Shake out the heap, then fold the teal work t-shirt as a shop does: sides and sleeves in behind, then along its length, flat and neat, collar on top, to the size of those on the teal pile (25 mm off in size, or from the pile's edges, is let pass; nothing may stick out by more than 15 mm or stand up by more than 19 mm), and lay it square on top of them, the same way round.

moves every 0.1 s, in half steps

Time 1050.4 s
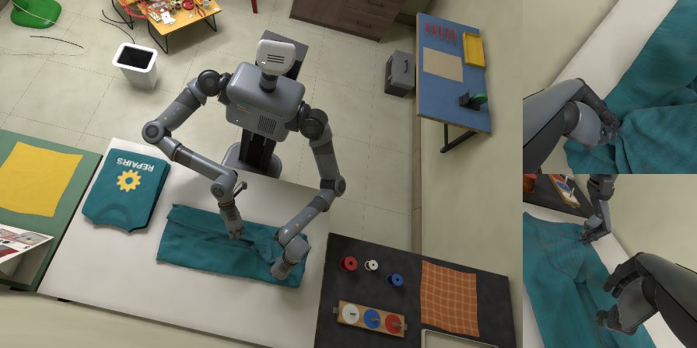C567 R515799311504599490538489408031t517523623i526571625m506571625r485570621e432762394 L559818276512597522547475585000t514460624i524450625m506451626r487453621e618784356

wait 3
L500500500
hold
L498502501
L496504500500504500500
L494510497498508501500
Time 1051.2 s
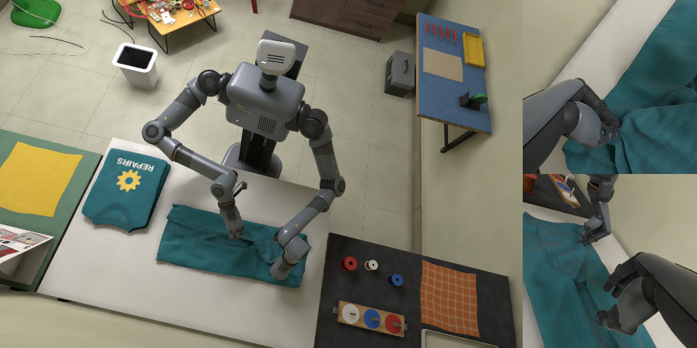C567 R515799311504599490538489408031t517523623i526571625m506571625r485570621e432762394 L559818276512597521549476584000t514460624i524450625m506451626r487453621e617784356

L491514496497512499500
L492516498499512498500
L493516500500508500500m500515491
L496516500
L497514499500502500500
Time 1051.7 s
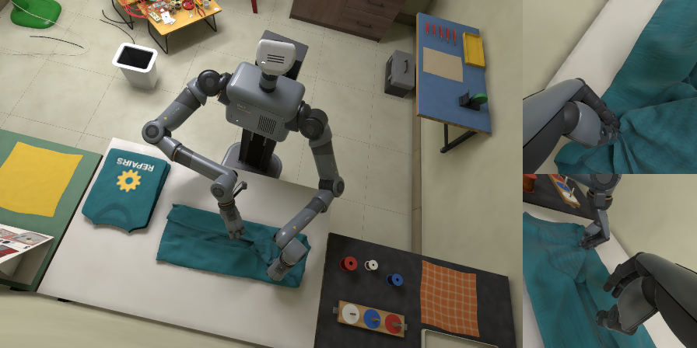C567 R515799311504599490538489408031t517523623i526571625m506571625r485570621e432762394 L557823275514597520555476580000t514460624i524450625m506450626r487453621e616784356

L497508499
hold
L500500500
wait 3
Lt508463479i498523488m500512492r500498500
L500502500t505482491i500505497m500499497r499491501
L499502498t503508499i501485501m500486500r498481501
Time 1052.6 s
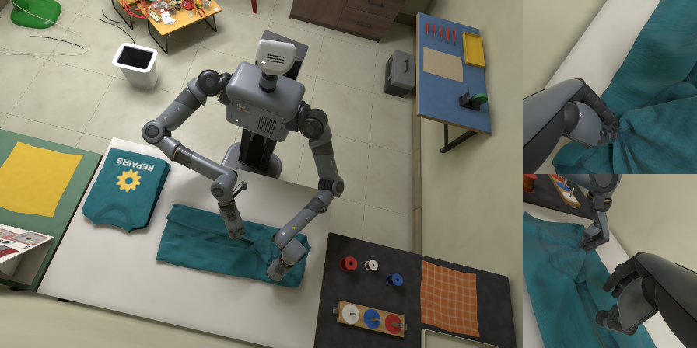C567 R515799311504599490538489408031t517523623i526571625m506571625r485570621e432762394 L557823275514597520555476580000t515460623i524449625m506450626r487451621e616785356

Lt502520501i502483500m500483500r498479500
L498498497t502524501i502478499m500480499r499486499
L498500497t500515501i501487499m500488499r499491499
L496500498t500504500i501494500
Lm500499500
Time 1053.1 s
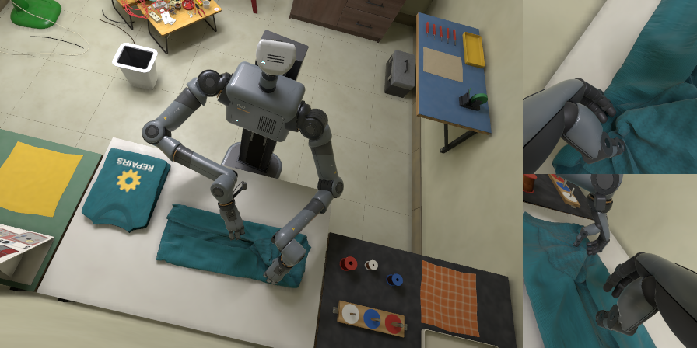C567 R515799311504599490538489408031t517523623i526571625m506571625r485570621e432762394 L556824274514597520555476580038t517481624i526426624m506427624r485427621e615784355

L498498497i500501500
hold
L498500497
L498500497
L496498498
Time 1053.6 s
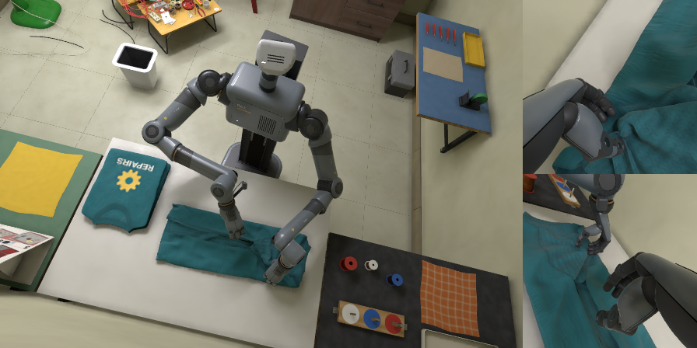C567 R515799311504599490538489408031t517523623i526571625m506571625r485570621e432762394 L556824273514597520555476580037t517480624i526427624m506426624r485426621e614784355

hold
L499500498
hold
hold
hold
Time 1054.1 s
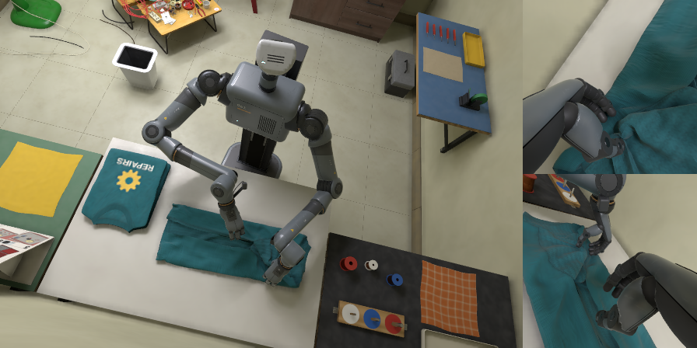C567 R515799311504599490538489408031t517523623i526571625m506571625r485570621e432762394 L555823273514597520555476580037t517480624i526427624m506426624r485426621e614784354

L497488495
L494476490501500502500
L496464493496500505500
L504456500492502507500
L518452511489504509500
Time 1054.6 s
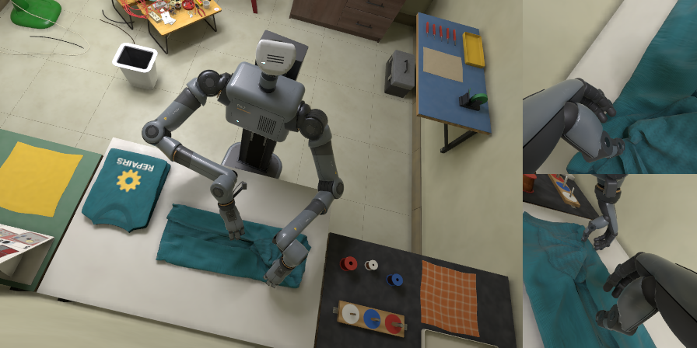C567 R515800311504599490538489408031t517523623i526571625m506571625r485570621e432762394 L555816271511598517556480580037t517480624i526427624m506426624r485426621e615783353

L527452519485504511500
L532458523485504511500
L529464527485504511500
L529470530489502509500
L527472531491502508500
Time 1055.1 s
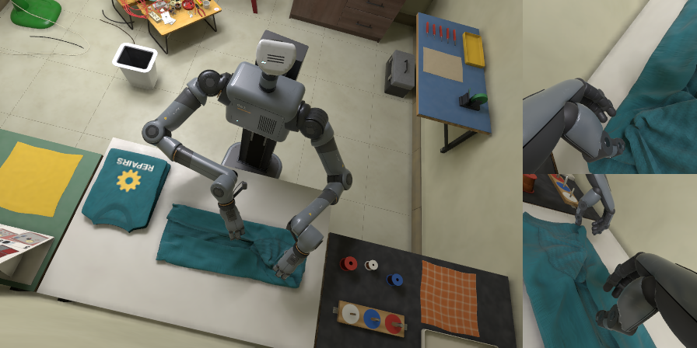C567 R515799311504599490538489408031t517523623i526571625m506571625r485570621e432762394 L563805278501600502560498580037t517480624i526427624m506426624r485426621e626784364

L527474535491502508500
L527478542492500507500
L529482546492500507500
L529484546492502507500
L522490538493502504500
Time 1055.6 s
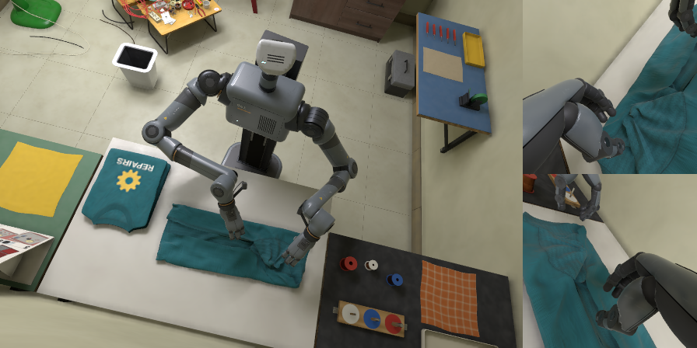C567 R515799311504599490538489408031t517523623i526571625m506571625r485570621e432762394 L570799288495600494560508579037t517480624i526427624m506426624r485426621e635786378

L516496528495500503500
L508498514
hold
hold
hold
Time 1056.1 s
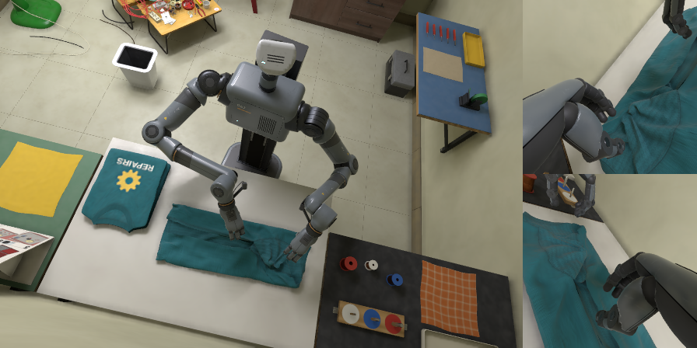C567 R515799311504599490538489408031t517523623i526571625m506571625r485570621e432762394 L572799292493599492560511579037t517480624i526427624m506426624r485426621e637787383

hold
R506500487501494502500t500502500i500497500m500497500r500498500 L494504510500506500500t500497500i500502500m500503500r500502500
R515500470503488501500t500507499i500496499m500498499 L488510519502512499500t500495500i500504500m500505500r500504500
R523502457503484501500t500502500i500498500m500498500 L483514526502516496500i500504500m500505500r500504500
R527506447501480502500t500506499i500496499m500498499 L481518532502520496500t500496499i500502500m500501500r500503500
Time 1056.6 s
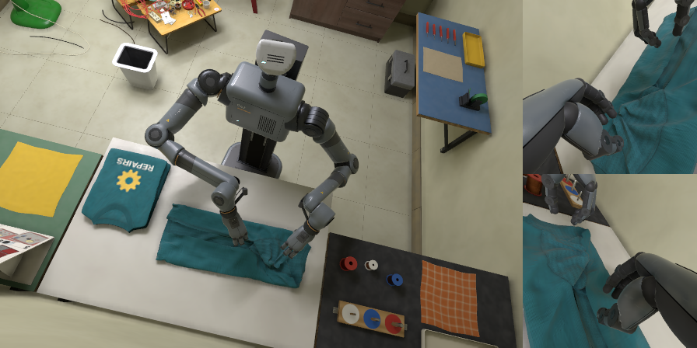C567 R518800304504600492547491412025t517527623i525568624m506569624r485569621e436760390 L569801296494600494568509573028t517475624i526431624m506431624r485430621e638787384

R528510445501478502500t501514496i499492498m500495499 L481520532502522496500t501485497i499508499m500504499
R528510449503478501500t500498501i500501501m500500501 L481520532503524498500t500498500i500501500m500501500
R528512452503478501500i500504501 L481522532503524498500t501491498i500505499m500504499
R526516453501478502500t499491502m500502501 L482522529502522496500t499507502i500497501m500499501
R525518456501480502500 L485524527502522496500
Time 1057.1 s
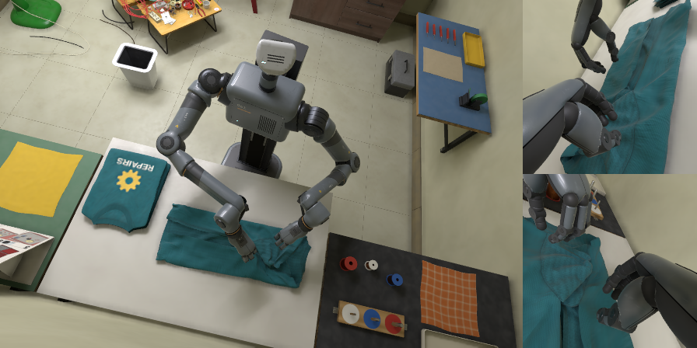C567 R526804290504600496565494424025t517526623i525567624m506568625r485569621e448756379 L564807305496600497582505557019t517469623i525434624m506433624r485431621e639786386

R526518457501480502500 L487526526503522498500
R527522459498480504500 L486526524502520499500t500503500m500499500
R528526461495480507500 L486526524501518497500
R529534462493482508500 L488528523501518497500
R526542464493482508500 L490532522502518499500
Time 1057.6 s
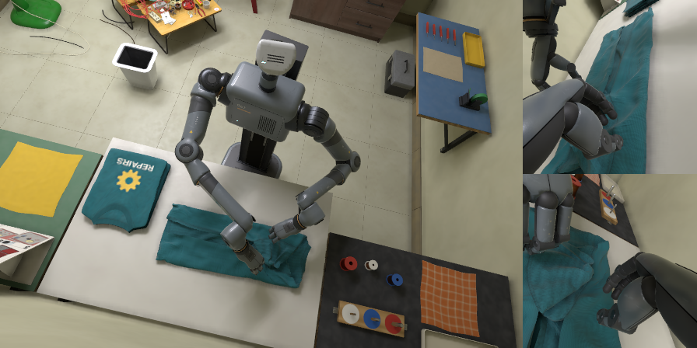C567 R534812279499600494578497437026t517526623i525568624m506568625r485569621e466755372 L561814312498600499592502540026t517474624i525432625m506432625r485431621e640786387

R521548472493484508500 L493536516502516499500
R514548480495488507500 L497538511500514500500e493508508
R506540490496494505500 L499532505
R501528497 L499524503
R500516500 L498512501
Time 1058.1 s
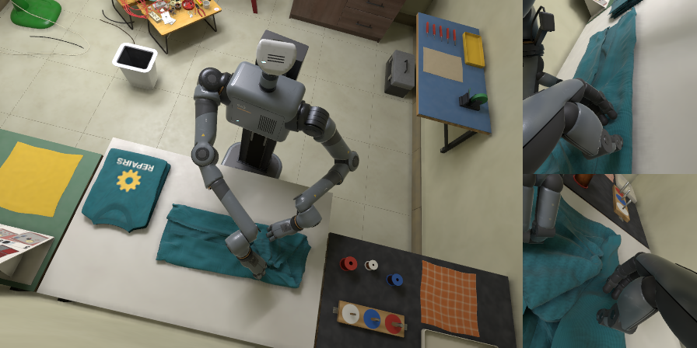C567 R536822275495599491583499444026t517525623i525568624m506568625r485569621e481757371 L560823314498600499594502533026t517474624i525432625m506432625r485431621e639787389

R500504500
L500500500
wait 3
R498502501
R500504500 L500502500
R499506498 L500506500
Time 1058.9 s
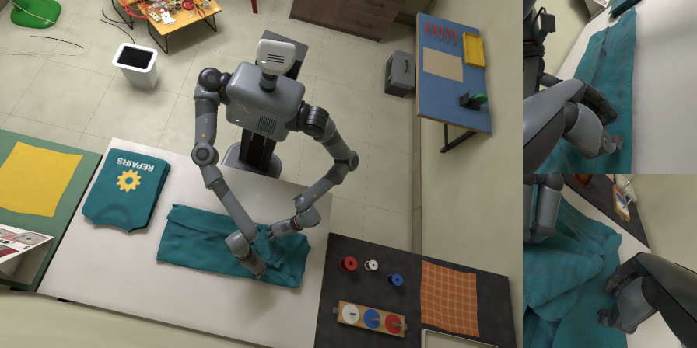C567 R536823275495599490583499444026t517525623i525568624m506568625r485569621e481758371 L560823314498600499594502533026t517474624i525432625m506432625r485431621e639788389

R499508498e508494498 L500510500502500499500
R500510500e505492497 L500510500
R500508500e503494498 L500506500
Re502496496 L500504500499500498500
hold
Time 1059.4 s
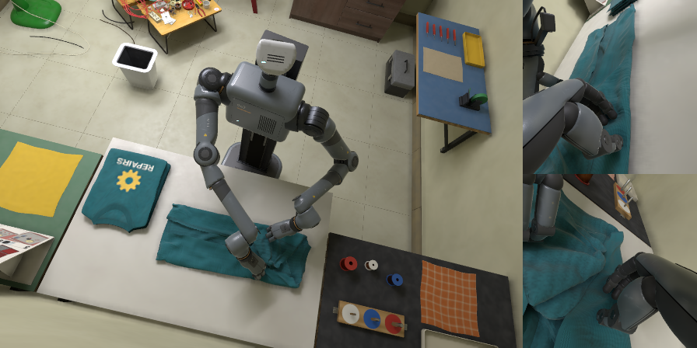C567 R536825275495599490583498444026t517525623i525568624m506568625r485569621e483756371 L560825314499600500594501533026t517474624i525432625m506432625r485431621e638788389

R500500500
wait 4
R500502500 L500502500
hold
R500502500 L500504500
R500504500 L500504500
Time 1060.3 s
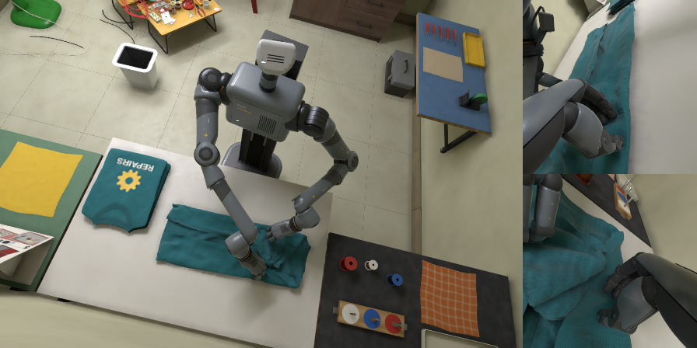C567 R536825275495599490583498444026t517525623i525568624m506568625r485569621e483756371 L560826314499600500594501533026t517474623i525432625m506432625r485431621e638788389

L500504500
R499502498 L500504500
R499502498 L500504500
R500502500
hold
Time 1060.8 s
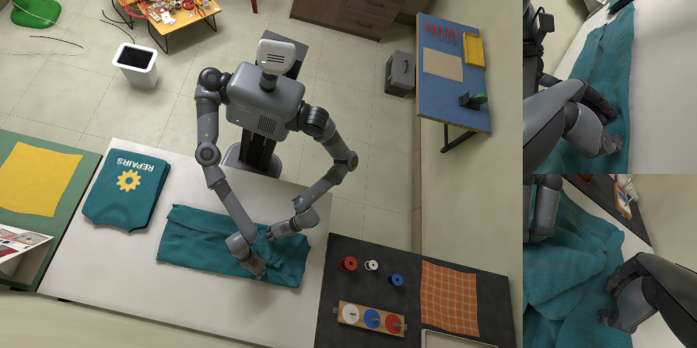C567 R536826275495599490583498444026t517525623i525568624m506568625r485569621e484757371 L560826314499600499594501533025t517474623i525432625m506432624r485431621e638788389

R497504499
L500504500
R500502500
Li500499499
Lt500501500
hold
Rt500500501
R499502498500502500500i500501501 Lm500499500
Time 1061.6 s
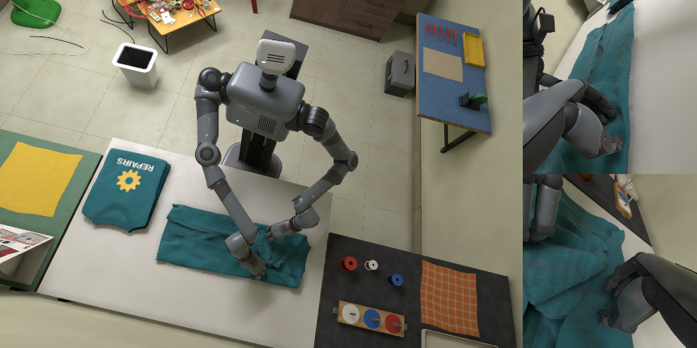C567 R536826275495599490583498444026t517526623i525568624m506568625r485569621e484757371 L560826314499600499594501533026t517475623i525432624m506432624r485431621e638788389

R498502497500504500500m500501499 L501504502i500498500r500501500
R497504495500504500500 Lt500495499i500500501m500501500r500505500
R499504494498506501500 L501502502t501490498i500503500m500503500
R499502494498506501500t500499500 L501504502t501486496i499507498m500504499
R496502493500506500500m500499501 L501504502t501490498i500505499r500502500
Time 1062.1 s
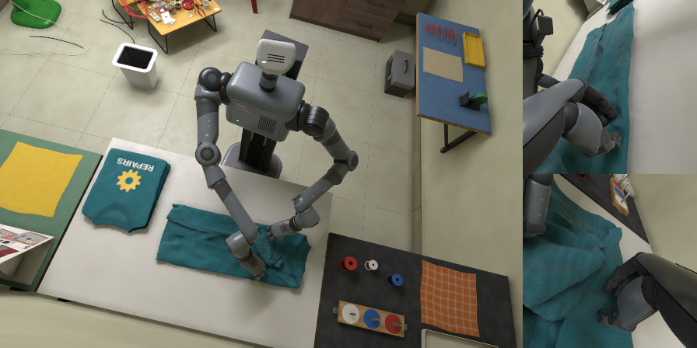C567 R536826274494599490580498440026t517526624i525568625m506569624r485569621e484757371 L560826314499600499594501533015t517466621i525434624m506434624r486436621e638788389

R496504493498506501500t500500499 L502504503t500498500i500502500m500502500
R498502492498506501500i500500499 Lt500504502i500499501r500502500
R496502493498506501500 L501504502
R496502493498508501500 L503504501t500504502r500502500
R497502495498508501500i500501500 L502504503r500502500
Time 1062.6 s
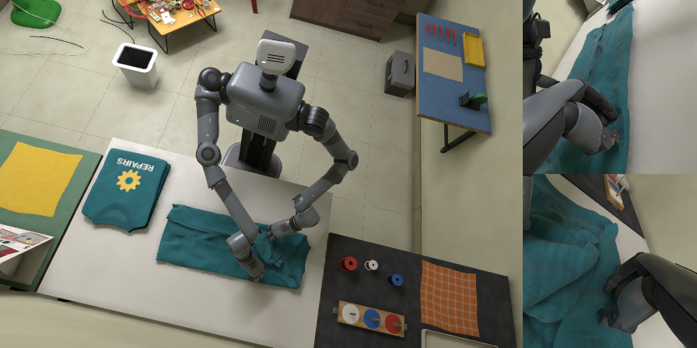C567 R535826272493599489576498435026t517526623i525568624m506568625r485569621e484757371 L561827314499600499594501533013t517466622i525436624m506436624r486438621e639788390

R499502494498506501500 Lt500503501i500499501m500501501
R499502494498504501500t500499500m500501499 Lr500502500
R500502496500504500500 L503506501
R498504497500502500500 Lm500501500r500502500
Rt500502500m500499500r500496500 L501504502
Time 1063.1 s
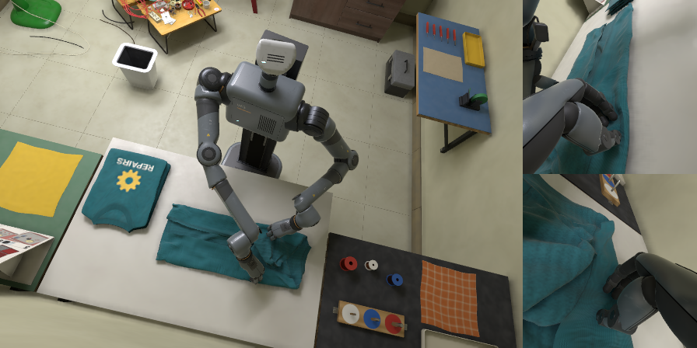C567 R535826271492599489573498432027t517525623i525568624m506568624r485569621e485757371 L561826315499600499594502533015t517467623i525435625m506436624r486441621e639788391

Rt500508499i500497500m500498500r500495500
Rt501514497i499493499m500496500
Rt501514496i499493498m500496499r500497500
R500502500t500507498i500496499r500497500
Rt500499501i500499500m500499500
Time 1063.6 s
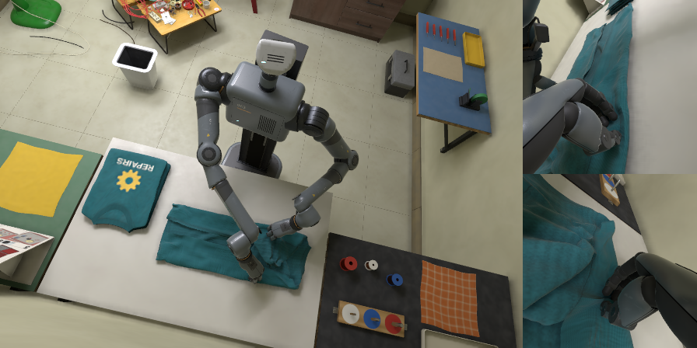C567 R534826271492599489573498432008t518538620i525562623m506564623r486563621e485757371 L561826315499600499594501533015t517467623i525435625m506437624r486441621e639788391

Rt500495502i500502501r500498500
Rt500495502m500500501
Rr500498500
Rt499497501
Ri500501501m500499500
Rt500497501
Rr500499500
hold
Rr500499500
R500498500 L501500502r500499500
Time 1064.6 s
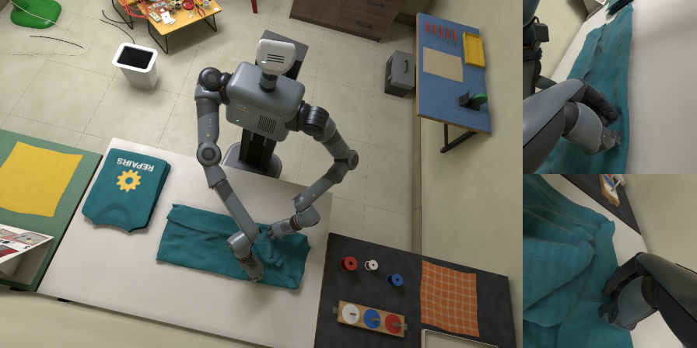C567 R535826271492599489573498432014t517532623i525562624m506563624r486559621e485757371 L561826315499600499594501533015t517467623i525435625m506437624r486441621e639788391

R500486500 L501488502t499505501i500497500m500497501r500495501
R500472500e480480493 L500474500t499510501i501493500m500492501r499489501
R497460499501502497500 L499460498500498500500t500511500i501492500m500490500r499487500
R492456502502502496500t499495500i500504500m500504500r499509500 L498456492500494500500t500508500r499490499
R480460509503504494500t499494500i500505500m500505500r499510500 L495460482501490497500
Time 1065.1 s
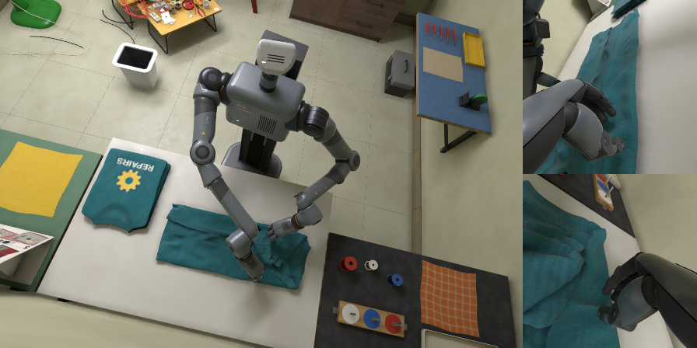C567 R534818271493599490573498431018t517530623i525564625m506564624r486560621e479752370 L561819314499600500594501535035t517478624i526427625m506427625r485428621e640786389

R467466514504504491500 L492464470502488496500r500498500
R454470520506506490500t500498500 L489470456502488496500
R447472524506506490500 L487474450501488497500
R447478528506506490500 L487480450501486497500
R448480530504504491500e430490522 L487488450501486497500
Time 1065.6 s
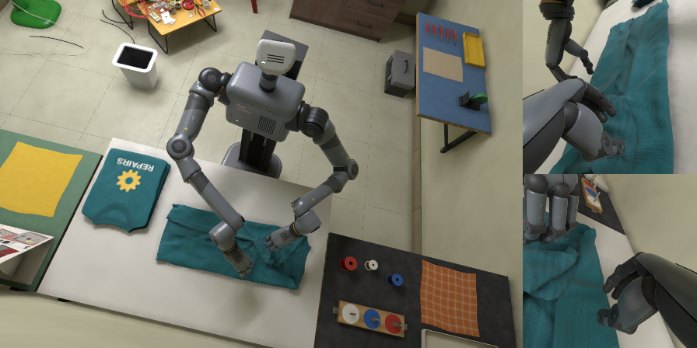C567 R521810278503600494568494427026t517525623i525568625m506568624r486568621e459750373 L558811301502600502588497547037t517480624i526426625m506426624r485426621e635785377

R452480530500502493500 L488494454501488497500
R458482531 L488498459501488497500
R462484534501500497500 L484502461502488499500
R463484535499500498500 L484502461502490499500
R464488537499500498500 L484506461501490497500
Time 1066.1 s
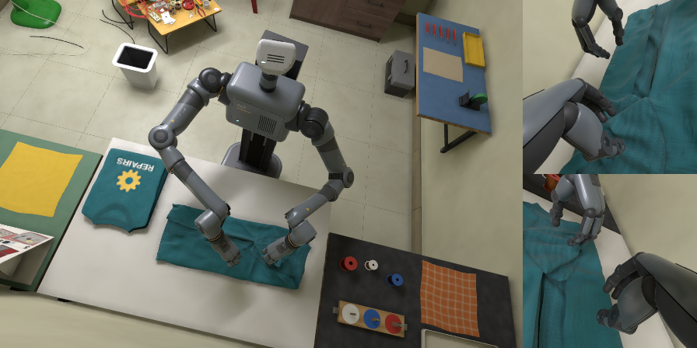C567 R509805287506600493567491427026t517525623i525568625m506568624r486568621e442748381 L554811290504600504583494556037t517480624i526426625m506426624r485426621e629784367

R466490538499500498500 L484508463501490497500
R473492529 L486506471499492498500
R483496519 L492504482499494498500
R494498510 L497502490
hold
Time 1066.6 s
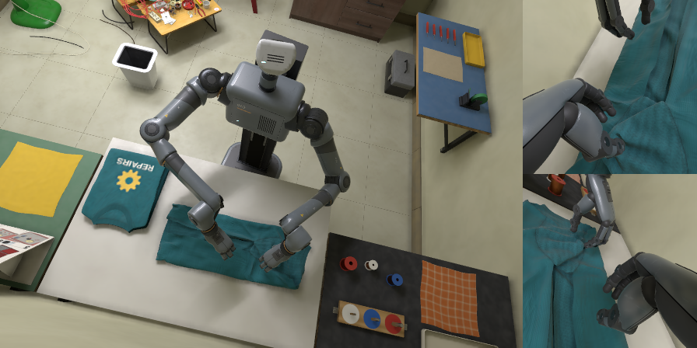C567 R504804293506599492567490427026t517525623i525568625m506568624r486568621e434748387 L551813284506600505579492561037t517480624i526426625m506426624r485426621e624784362

hold
R500500500499500498500 L501500502
hold
hold
L500502500
L499506498
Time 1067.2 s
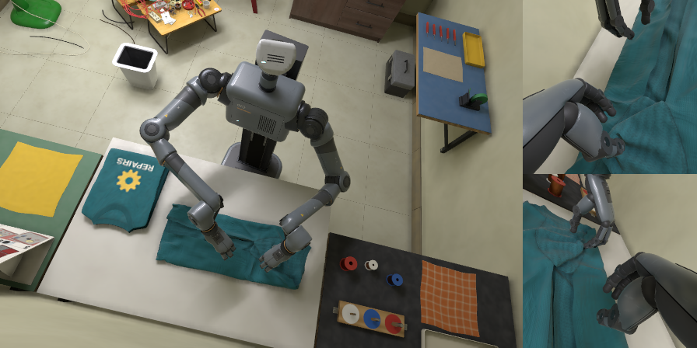C567 R504804293507599492567489427026t517525623i525568625m506568624r486568621e434748387 L551813284506600505579493561037t517480624i526426625m506426624r485426621e624784362

L496508498
L495508496
L495510496
L496510498
L497510499
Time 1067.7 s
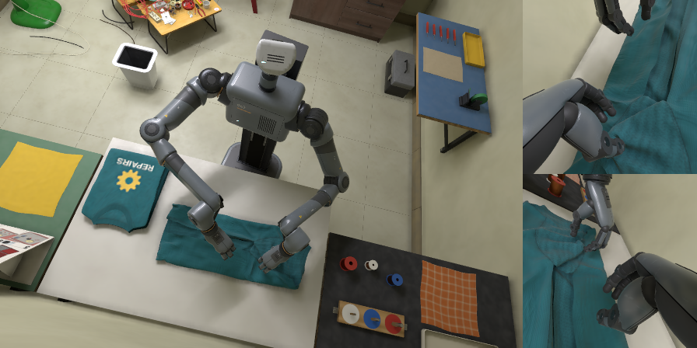C567 R504804293507599492567489427026t517525623i525568625m506568624r486568621e434748387 L550815283506600505579492561037t517480624i526426625m506426624r485426621e623785362

L496510498
L497512499
L497510499499500503500
L500510500
L500510500500500500500
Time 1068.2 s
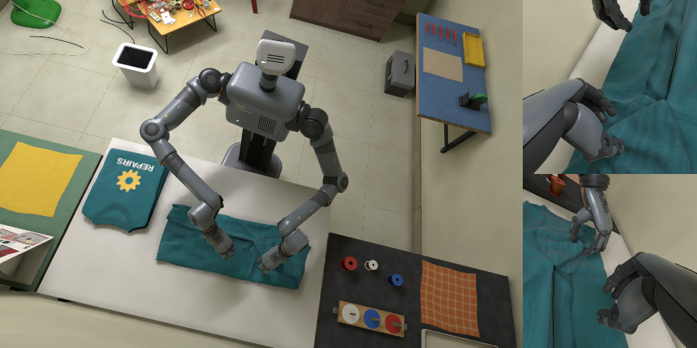C567 R504804293507599492567489427026t517525623i525568625m506568624r486568621e434748387 L550818283505600504579493561037t517480624i526426625m506426624r485426621e622786362

L500512500
L499512498
L500512500
L500510500
L500510500
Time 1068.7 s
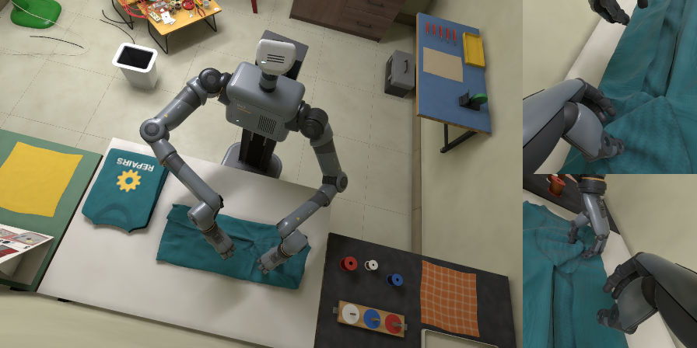C567 R504804293507599492567489427026t517525623i525568625m506568624r486568621e434748387 L549822283505600505579493560037t517480624i526426625m506426624r485426621e622787363

L500510500
L498510501
L498506501
hold
hold
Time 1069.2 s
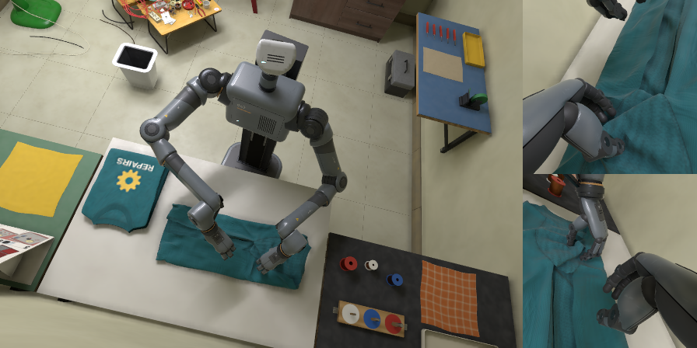C567 R504804293507599492567489427026t517525623i525568625m506568624r486568621e434748387 L549824283505600505579493560037t517480624i526426625m506426624r485426621e621787363

L503500501t500496500i500503500m500503500r500503500
Lt500494500i500505500m500505500r500505500
Lt500494500i500505500r500505500
Lt500494500i499505500m500505500r500505500
Lt500495500i499505500m500505500r500505500
